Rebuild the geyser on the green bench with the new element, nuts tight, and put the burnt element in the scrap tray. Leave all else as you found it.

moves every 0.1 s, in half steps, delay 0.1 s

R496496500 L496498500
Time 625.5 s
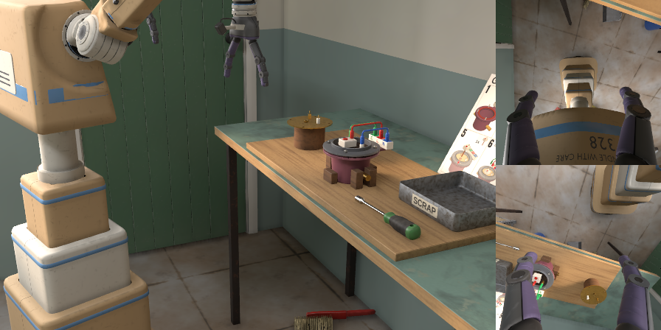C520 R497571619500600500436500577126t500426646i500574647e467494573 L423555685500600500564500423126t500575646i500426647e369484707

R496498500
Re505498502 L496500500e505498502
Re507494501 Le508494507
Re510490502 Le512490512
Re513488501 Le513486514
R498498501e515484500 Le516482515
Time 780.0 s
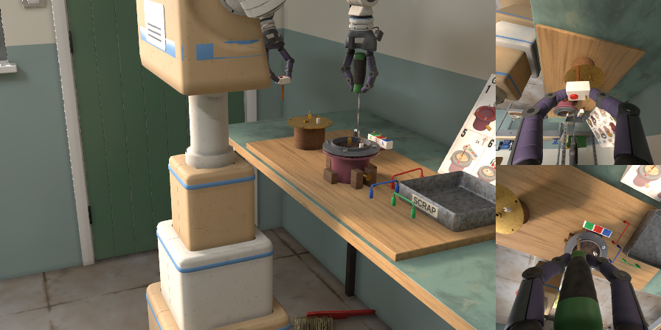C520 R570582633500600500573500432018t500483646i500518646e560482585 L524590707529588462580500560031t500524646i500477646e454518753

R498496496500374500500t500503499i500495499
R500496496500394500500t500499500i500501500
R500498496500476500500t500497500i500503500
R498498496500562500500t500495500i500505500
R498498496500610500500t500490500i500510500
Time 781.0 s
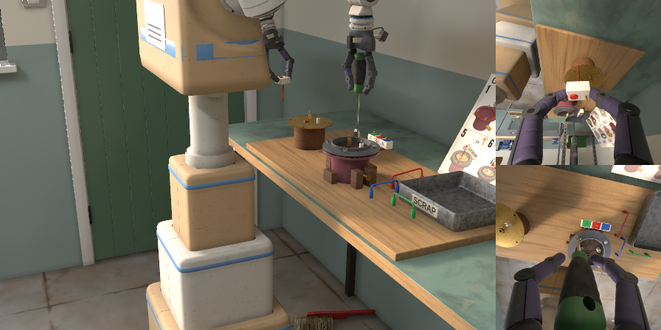C520 R570582633500600501540500408040t500471646i500528647e563486583 L524590707529588462580500560031t500524646i500477646e454518753

R498498496500624500500
R498498496500626500500
R499498498500622500500
R498498496500620500500e502510504
R498498496500624500500e498502505
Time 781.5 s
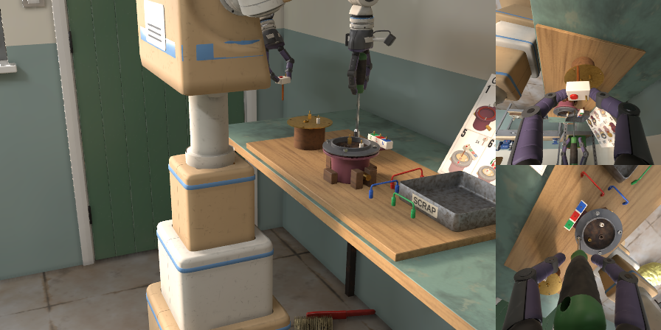C520 R570582633500600500437500422040t500471646i500528647e567492582 L524590707529588462580500560031t500524646i500477646e454518753

R497496497502624499500e497498503
R497498497502622499500e498502505
R498498496500622500500e498502505
R498498496501626502500e498500505
R498498496503622501500
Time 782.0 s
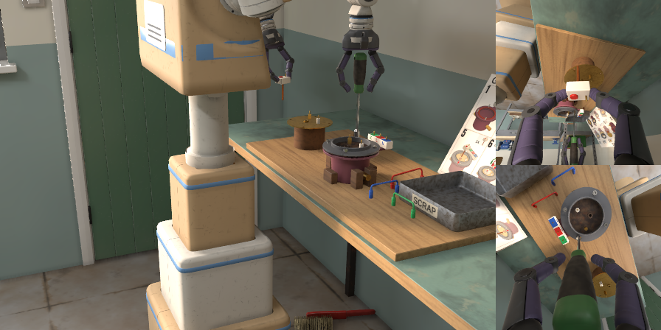C520 R570582633501600500402501520040t500471646i500528647e566492582 L524590707529588462580500560031t500524646i500477646e454518753

R498498496502624499500e499502503
R498498496500622500500e496500506
R498496496500624500500e496498506
R497496497503622501500e499500503
R498498496503624501500e501504502
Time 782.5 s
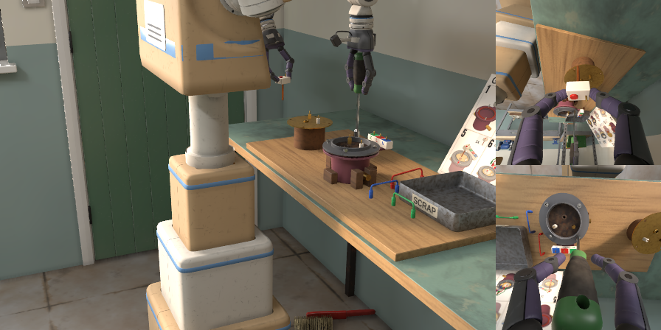C520 R570582633501600500472500596040t500471646i500528647e566493582 L524590707529588462580500560031t500524646i500477646e454518753

R498498496502624499500t500505500i500494500e499502503
R498498496500624500500e500506504
R498498496500616500500t500505500
R498498496501576502500t500505500i500494500
Rt500505500i500494500
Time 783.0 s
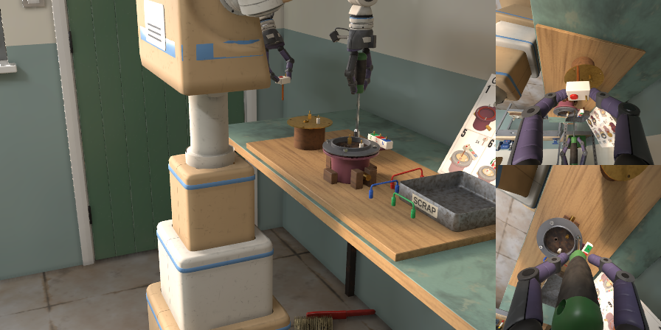C520 R570582633500600500569500572029t500477646i500522647e567494582 L524590707529588462580500560031t500524646i500477646e454518753

R498498496502504499500t500505500i500494500
Rt500502499i500496499
Rt500507497i500489496
R498498496500492500500t500512495i500482492
R498498496500452500500t500510496i500485494
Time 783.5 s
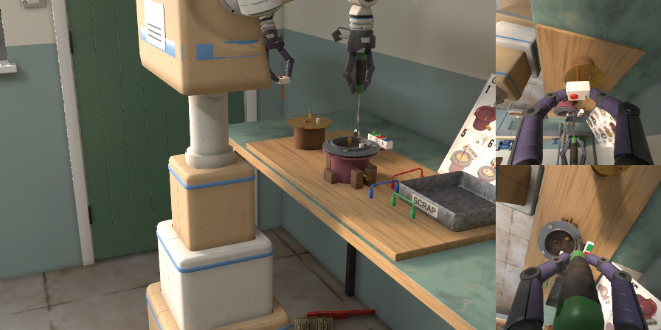C520 R570582633500600500573499568022t500480646i500519647e568495581 L524590707529588462580500560031t500524646i500477646e454518753

R498496496500406500500t500509497i500487495e490480507
R498496496500380500500t500508498i500489497
R498496496500378500500t500507498i500490497
R498496496500378500500t500506498i500491497e486476508
R500498496500376500500
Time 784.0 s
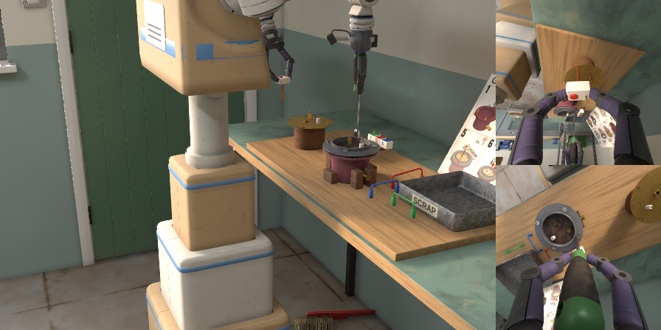C520 R570582633500600500495500600021t500480646i500519647e566491582 L524590707529588462580500560031t500524646i500477646e454518753

R500498496500378500500i500491497
R499496498500376500500i500492497
R499496498500376500500e479476516
R498498496500376500500
R498496496500378500500t500505499
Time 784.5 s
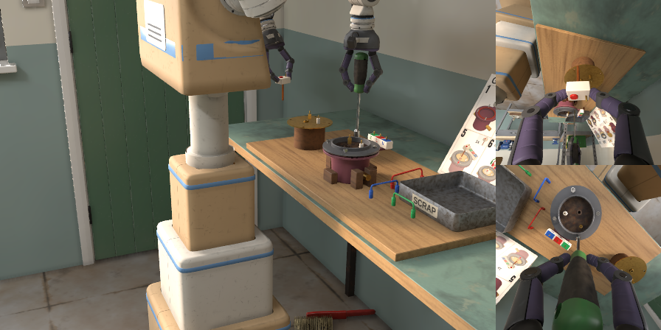C520 R571582633500600500410500543022t500480646i500519646e562484584 L524590707529588462580500560031t500524646i500477646e454518753

R498496496500374500500e491494509
R500496496500378500500i500492498e498502505
R498498496500378500500e502506504
R499498498500376500500e502506504
R497498499500376500500e500506504
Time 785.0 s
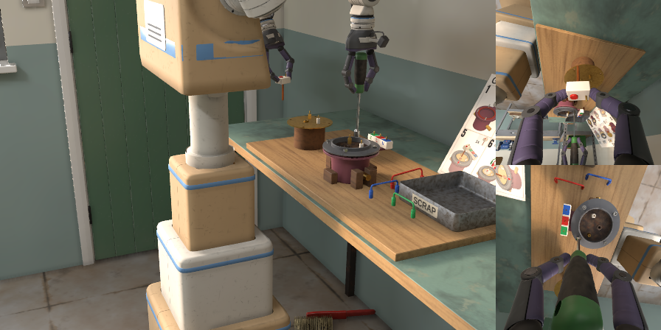C520 R571582633500600499421499439022t500480646i500519647e560482585 L524590707529588462580500560031t500524646i500477646e454518753

R498498496500378500500e498502505
R498498496500378500500e498502505
R498498496500374500500e500504504
R497498497500374500500
R498498496500378500500e499502503
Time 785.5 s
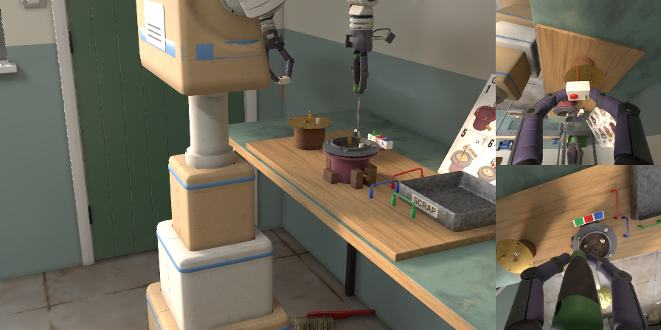C520 R570582633500600499517499401022t500480646i500519647e560482585 L524590707529588462580500560031t500524646i500477646e454518753

R498496496500374500500e503506501
R498498496500378500500
R498498496500376500500t500504498i500494498e499502503
R497498497500378500500t500501499i500498499
R498498496500394500500t500499500i500501500
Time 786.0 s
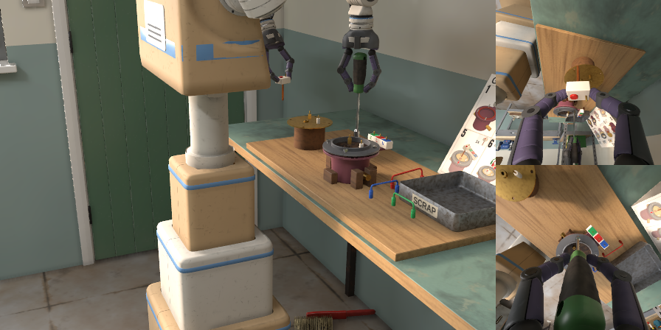C520 R570582633501600500596499471022t500480646i500519647e559481585 L524590707529588462580500560031t500524646i500477646e454518753

R498496496500474500500t500497500i500503500
R498496496501562502500t500495500i500505500
R498498496501614502500t500492500i500508500
R500498496500622500500t500494500
R498498496500624500500t500497500
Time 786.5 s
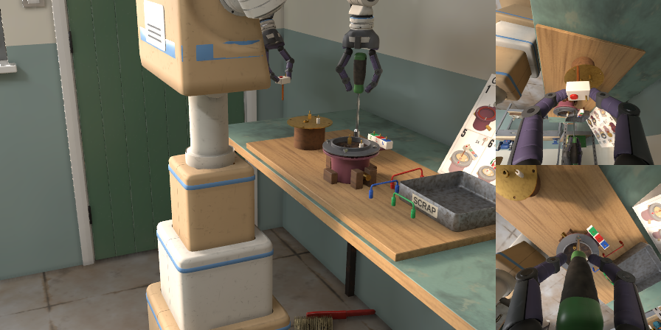C520 R570582633500600500588500452036t500473646i500525647e560483584 L524590707529588462580500560031t500524646i500477646e454518753

R498498496502624499500
R498498496500622500500
R498498496500622500500
R498498496500624500500
R498500496499626498500
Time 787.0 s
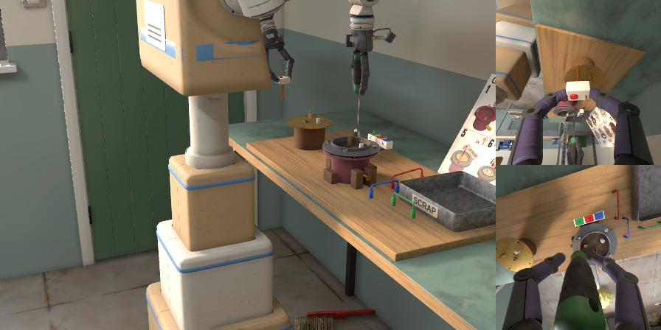C520 R571582633500600500498500400040t500471646i500528647e565489582 L524590707529588462580500560031t500524646i500477646e454518753

R498498496499626498500e504516505
R497498497500624500500e500506504
R497498497500622500500e498500505
R498498496500624500500
R498498496502622499500e498500505
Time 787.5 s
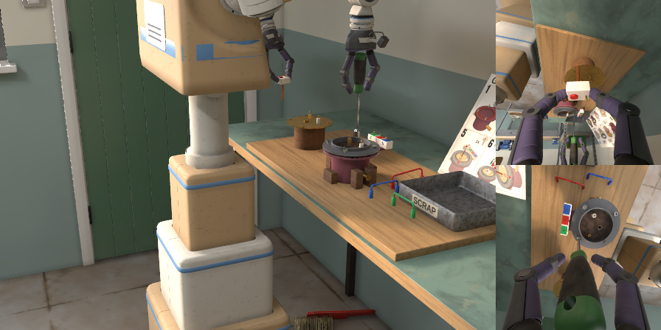C520 R570582633500600499410500456040t500471646i500528647e566492582 L524590707529588462580500560031t500524646i500477646e454518753

R498498496502624499500
R498496496500624500500e496498506
R498498496500624500500e496498506
R498498496500624500500
R498498496500622500500e498502505
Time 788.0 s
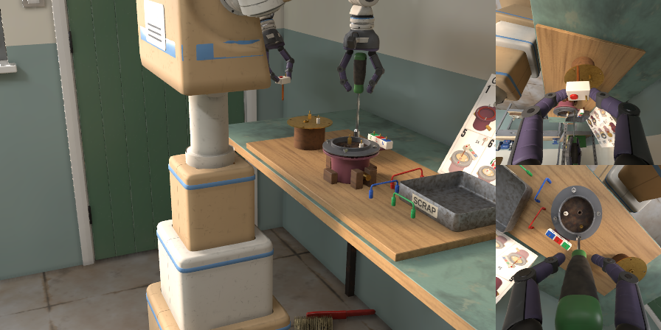C520 R570582633500600500419501559040t500471646i500528647e566492582 L524590707529588462580500560031t500524646i500477646e454518753

R498498496500624500500e497498503
R498496496500624500500e496498506
R497498497502622499500e497498503
R498498496502622499500
R498498496500622500500e500504504
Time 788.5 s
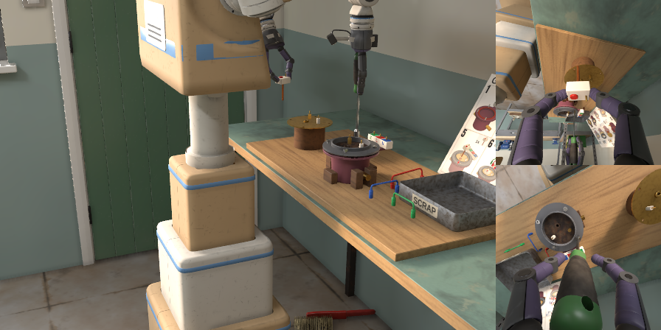C520 R570582633500600500516500599040t500471646i500528647e566492582 L524590707529588462580500560031t500524646i500477646e454518753

R498498496500616500500t500505500i500494500
R498496496499574498500
R498498496500532500500t500505500i500494500e499502503
Rt500505500i500494500
Rt500505500i500494500
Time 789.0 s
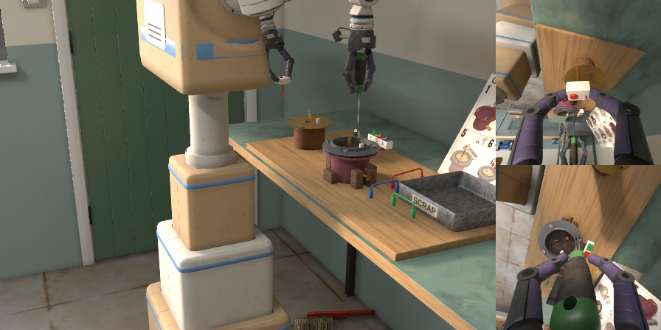C520 R571582633500600499573501568029t500476646i500523647e567494582 L524590707529588462580500560031t500524646i500477646e454518753

Rt500505500i500494500
Rt500501500i500497499
Rt500504498i500492497
Rt500505498
R498506496t500507498i500491497
R498510496
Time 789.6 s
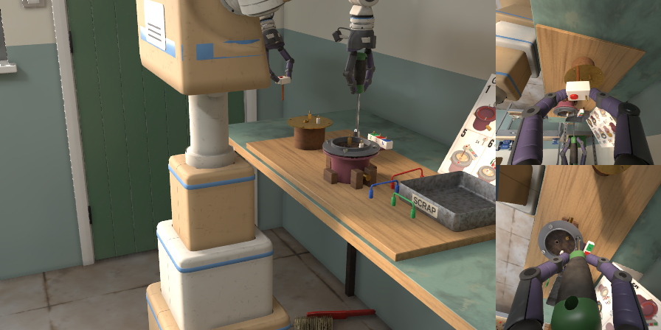C520 R570582633500600499573501568023t500479646i500519647e567493582 L524590707529588462580500560031t500524646i500477646e454518753

R498510496
hold
hold
hold
R498502496500450500500
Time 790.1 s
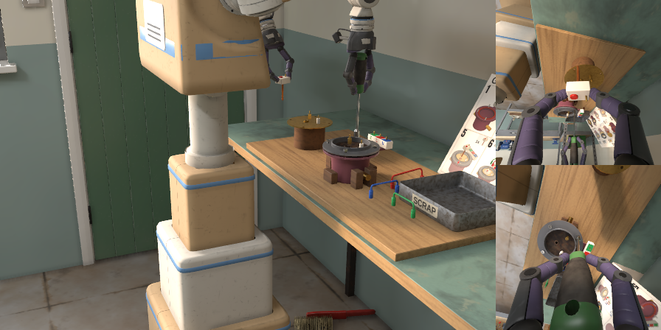C520 R571583633500600499573500568022t500479646i500519646e567494582 L524590707529588462580500560031t500524646i500477646e454518753

R496498495500402500500t500512496i500484494
R497498497500376500500t500521491i500472487e487476506
R498500496500374500500t500527488i500464481
R498498496500376500500t500526488i500464481
R498498496500374500500e484476509
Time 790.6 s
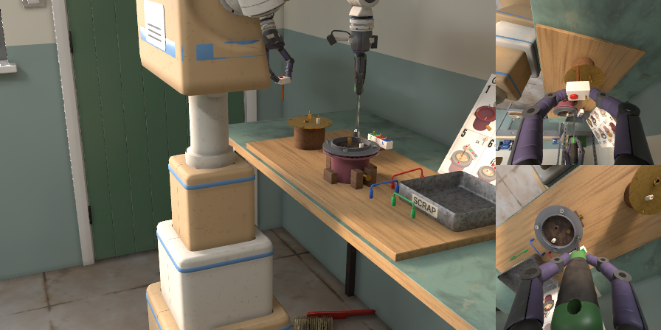C520 R571583633500600499506501600020t500481646i500518646e565490583 L524590707529588462580500560031t500524646i500477646e454518753

R498500496500374500500
R498498496500376500500
R498498496500374500500
R498500496500376500500
R498498496500372500500e493496508
